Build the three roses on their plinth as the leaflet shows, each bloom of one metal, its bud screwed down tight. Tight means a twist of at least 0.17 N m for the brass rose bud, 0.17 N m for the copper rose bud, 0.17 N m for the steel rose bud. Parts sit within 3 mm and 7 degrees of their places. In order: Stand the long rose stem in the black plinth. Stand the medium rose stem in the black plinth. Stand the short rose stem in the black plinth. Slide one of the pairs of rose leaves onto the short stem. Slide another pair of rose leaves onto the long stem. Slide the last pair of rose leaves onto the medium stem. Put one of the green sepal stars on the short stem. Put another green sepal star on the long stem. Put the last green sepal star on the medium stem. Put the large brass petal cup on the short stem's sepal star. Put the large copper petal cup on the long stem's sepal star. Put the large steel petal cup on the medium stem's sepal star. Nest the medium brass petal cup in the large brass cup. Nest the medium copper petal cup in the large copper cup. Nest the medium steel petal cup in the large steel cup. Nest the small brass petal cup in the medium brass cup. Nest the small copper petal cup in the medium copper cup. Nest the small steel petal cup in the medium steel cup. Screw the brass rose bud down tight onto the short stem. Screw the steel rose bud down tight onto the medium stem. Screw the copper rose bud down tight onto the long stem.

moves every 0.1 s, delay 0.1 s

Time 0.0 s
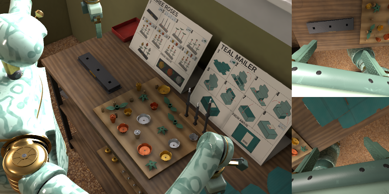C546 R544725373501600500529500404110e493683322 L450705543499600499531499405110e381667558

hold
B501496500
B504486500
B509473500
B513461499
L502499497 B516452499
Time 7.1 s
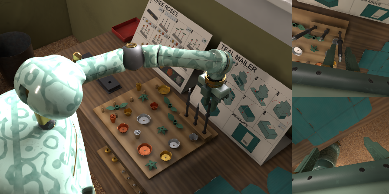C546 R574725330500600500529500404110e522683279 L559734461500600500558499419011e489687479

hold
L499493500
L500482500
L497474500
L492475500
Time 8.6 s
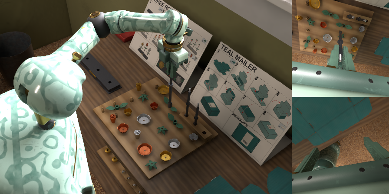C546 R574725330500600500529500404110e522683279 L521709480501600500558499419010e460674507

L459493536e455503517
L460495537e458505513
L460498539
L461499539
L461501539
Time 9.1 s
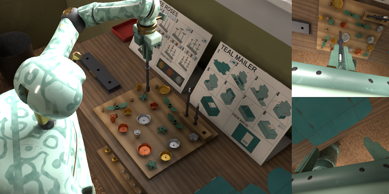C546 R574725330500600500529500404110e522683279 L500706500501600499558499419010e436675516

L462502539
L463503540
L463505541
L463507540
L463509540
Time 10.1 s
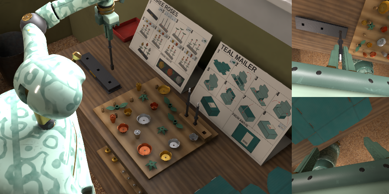C546 R574725330501600500529500404110e522683279 L461715542500600499559500419010e398679513

L463519534
L466519528e486505495
L473516520e488507495
L483510511
L493504504
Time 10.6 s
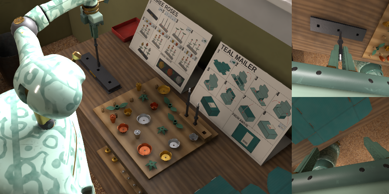C546 R574725330501600500529500404110e522683279 L444725557500600500559500419010e390681510

L498500501
hold
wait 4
L501499499
hold
hold
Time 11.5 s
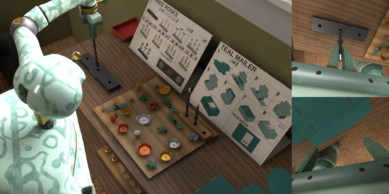C546 R574725330501600500529500404110e522683279 L443725558500600500559500419010e390681510

hold
L500507500
L499513500500500499500
L499512500
L499507500
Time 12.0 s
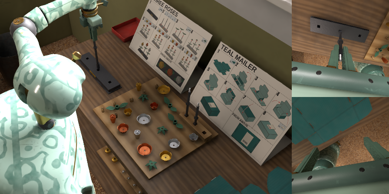C546 R574725330500600500529500404110e522683279 L443729558500600500559500419010e389681510

L500504500
L500504500
L500506500
L500508499
L500509499
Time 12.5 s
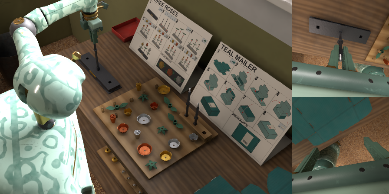C546 R574725330501600500529500404110e522683279 L443732558500600500559500419010e389681510

L499508499
L499504500
hold
hold
hold
L500501499500500500523
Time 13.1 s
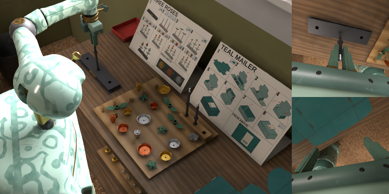C546 R574725330501600500529500404110e522683279 L443735558501600500559500419010e389681510

hold
hold
hold
L499492500
L499480500
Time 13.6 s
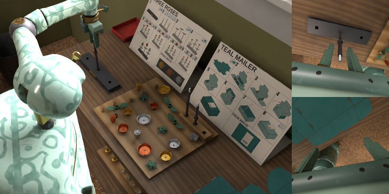C546 R574725330501600500529500404110e522683279 L443735558501600500559500419033e389681510

L500472500
L500469500
L505471496
L513475490
L523478483
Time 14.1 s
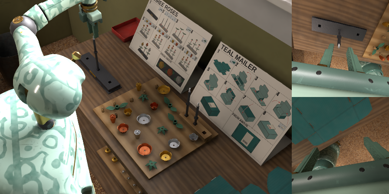C546 R574725330501600500529500404110e522683279 L445721557501600500559500419033e390680510

L532480476
L539484471
L542488469
L542493468
L542496468
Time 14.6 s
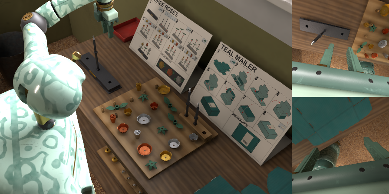C546 R574725330501600500529500404110e522683279 L464712542500600501559500419033e399678514

L543499468
L543502468
L542504468
L542505468e534498503
L542506469
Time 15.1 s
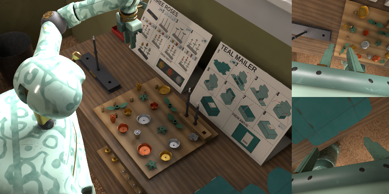C546 R574725330501600500529500404110e522683279 L487713525500600500559500419033e416679517

L542507469
L541509469
L541509468
L541510469500501499500
L541510469
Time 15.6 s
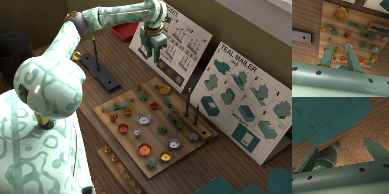C546 R574725330501600500529500404110e522683279 L510718508500600500559500419033e437679516

L541510469
L542510469
L542510469
L541509469
L536507473
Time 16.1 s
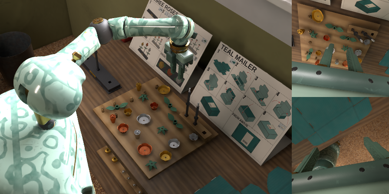C546 R574725330501600500529500404110e522683279 L532723492500600500558500419033e460680507

L528504479
L518501486
hold
L501500500500500500500
L499500501
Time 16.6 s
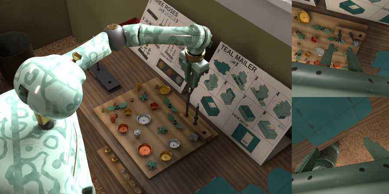C546 R574725330501600500529500404110e522683279 L543725483500600500558500419033e473681498

hold
hold
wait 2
L499499501
hold
hold
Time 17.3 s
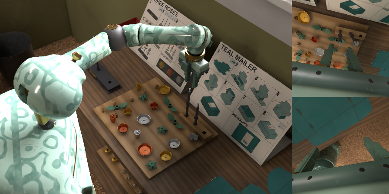C546 R574725330500600500529500404110e522683279 L543725484500600500558500419033e473681498

hold
L499512500
L498525500
L498532500
L499532500
L499526499
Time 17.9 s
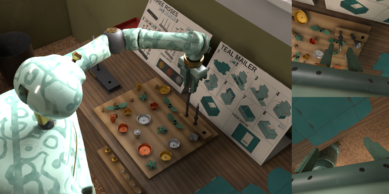C546 R574725330500600500529500404110e522683279 L542734484500600500558500419033e472686499

L499517499
L500508499
hold
hold
L499499500
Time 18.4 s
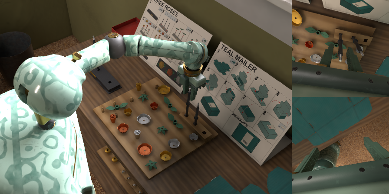C546 R574725330501600500529500404110e522683279 L543742484500600500558500419033e472690499

hold
hold
L499500500500500500468
hold
hold
L500499500
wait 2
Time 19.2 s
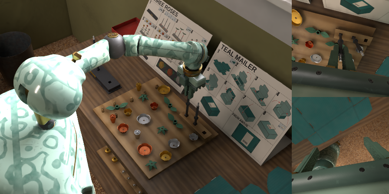C546 R574725330500600500529500404110e522683279 L542742484500600500558500419009e472690499

L499497500
L499486500
L499475500
L496472502
L491472505e493489506
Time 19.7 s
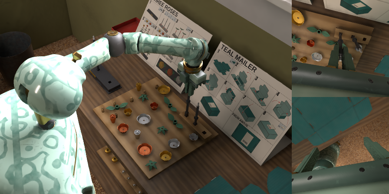C546 R574725330500600500529500404110e522683279 L542737484500600500558500419010e472687499

L480469513
L468467520
L460471525
L455477528
L453485529
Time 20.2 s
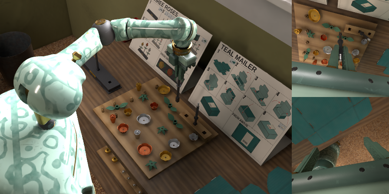C546 R574725330500600500529500404110e522683279 L530721492501600500558500419010e460680507

L453490530
L451496531
L450500531
L451505530
L452508530
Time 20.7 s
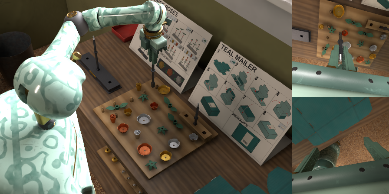C546 R574725330500600500529500404110e522683279 L505717508500600500558500419010e435679516

L452512530500499500500
L453514529
L452517529
L454519529
L455521528
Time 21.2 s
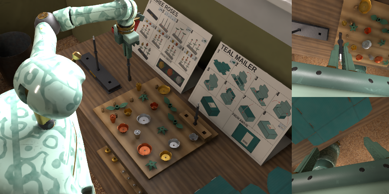C546 R574725330500600500529500404110e522683279 L479724523501600500559499419010e408680516

L457521526
L465518521
L474514516
L486507509
hold
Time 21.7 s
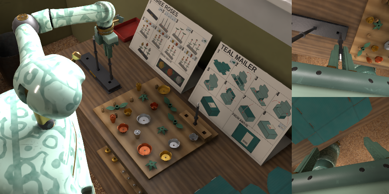C546 R574725330501600500529500404110e522683279 L459735536501600500559500419010e391678511

hold
hold
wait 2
L500500499
hold
hold
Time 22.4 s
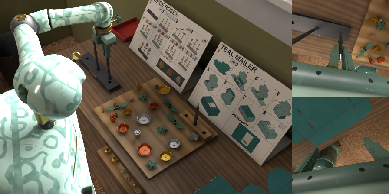C546 R574725330501600500529500404110e522683279 L459735537501600500559500419010e391678510

hold
L499504499
L498509499
L498509499
L499506499
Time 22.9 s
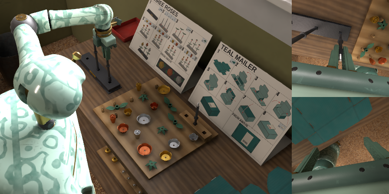C546 R574725330501600500529500404110e522683279 L458738536500600500559500419010e391678510

L500504500
L500504500
L500506500
L500508500
L500509500
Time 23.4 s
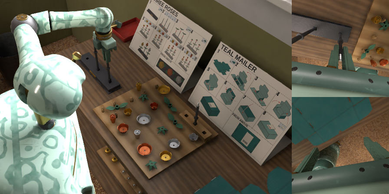C546 R574725330501600500529500404110e522683279 L458741536501600500559500419010e391678510

L499508499
L499504499
hold
L500502500499500501500
hold
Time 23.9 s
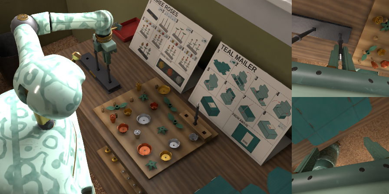C546 R574725330501600500529500404110e522683279 L458744536501600500559500419010e391678511

hold
hold
L499502499500500500523
hold
hold
hold
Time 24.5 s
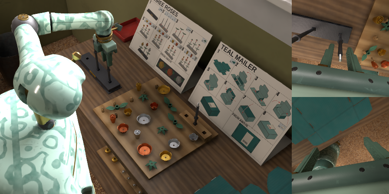C546 R574725330500600500529500404110e522683279 L458745536500600500559500419033e391678511

L499492500
L500480500
L500471500e497502499
L499469500
L504471497
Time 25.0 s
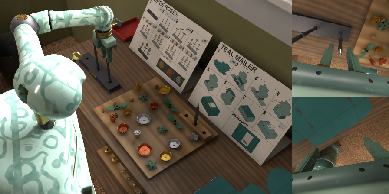C546 R574725330501600500529500404110e522683279 L458737536500600500559500419033e391678510

L512474491
L523477484
L533480477
L540484472
L543488470
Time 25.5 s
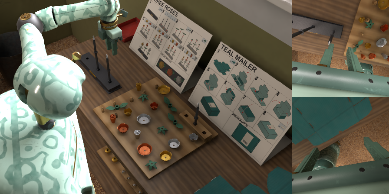C546 R574725330501600500529500404110e522683279 L467724530500600500559500419033e398678513

L544493469
L543497470
L543501470
L543503470
L544505469e544502498
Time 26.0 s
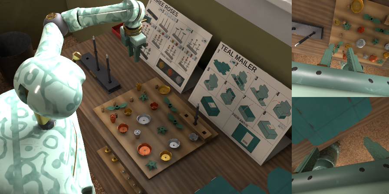C546 R574725330501600500529500404110e522683279 L491721514500600500559500419033e421681517

L543507469
L542508470
L543510470
L542511470
L542511470500501499500
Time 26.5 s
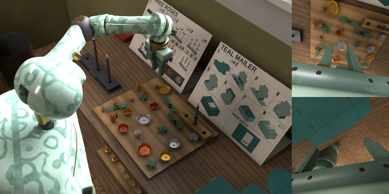C546 R574725330501600500529500404110e522683279 L514725497499600500559501419033e446683514

L542511471
L542511471
L542511470
L542510470
L537508474500500499500
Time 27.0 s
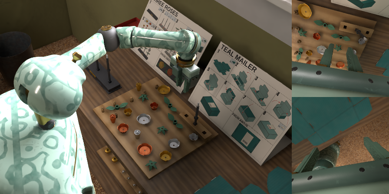C546 R574725330501600500529500404110e522683279 L537731481499600500558500419033e469686501

L529505480
L518502488
L508500495
L501499500
hold
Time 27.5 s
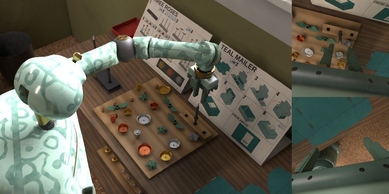C546 R574725330501600500529500404110e522683279 L551734472499600500558500419033e481687490

hold
hold
L500508501
L499518501
L499524501
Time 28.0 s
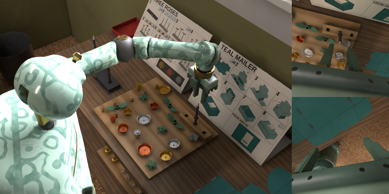C546 R574725330501600500529500404110e522683279 L551735472500600500558500419033e481687490

L499525500
L499524500
L500521500
L500516500
L499511500
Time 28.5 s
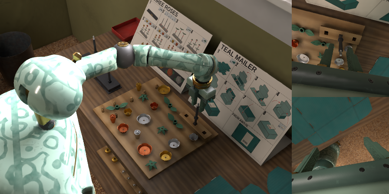C546 R574725330500600500529500404110e522683279 L550748472500600500558500419033e480694490

L499506500
hold
hold
hold
L499499500500500500468
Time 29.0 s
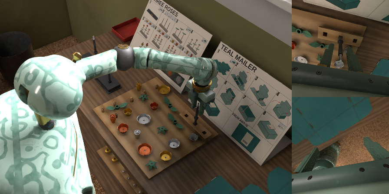C546 R574725330501600500529500404110e522683279 L550751472500600500558500419033e480696489

hold
hold
hold
L500493500
L500481500
L498474501
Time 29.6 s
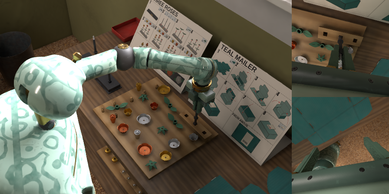C546 R574725330500600500529500404110e522683279 L550750473500600500558500419009e480696489

L494475502
L486477509
L475476518
L467475526
L463477531
